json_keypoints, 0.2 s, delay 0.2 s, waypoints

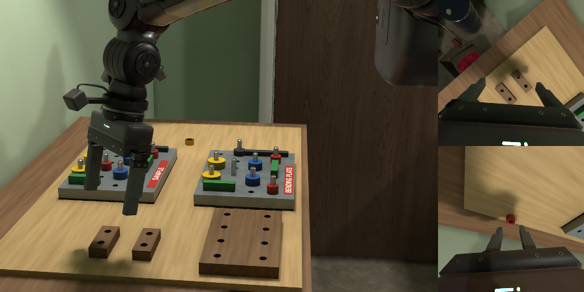R 750 -287 59, 39 22 -89, -50 87 0, 36. L 567 331 120, 16 17 -97, 70 -71 0, 110. Base. Camera 297 1242 523, 11 -94 -33, -99 -11 0
{"right": {"points": [702.6, -314.1, 166.1, 763.8, -311.7, 59.2, 735.9, -263.3, 58.9]}, "left": {"points": [547.5, 310.3, 236.4, 612.9, 284.3, 119.4, 521.4, 376.7, 120.0]}, "base": [0.0, 0.0, 0.000]}

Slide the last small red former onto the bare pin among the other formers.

{"right": {"points": [702.5, -315.1, 165.7, 763.0, -311.8, 58.4, 734.9, -263.5, 58.6]}, "left": {"points": [547.0, 310.0, 236.3, 612.8, 284.4, 119.5, 521.1, 376.7, 120.1]}, "base": [0.3, -0.6, 0.000]}
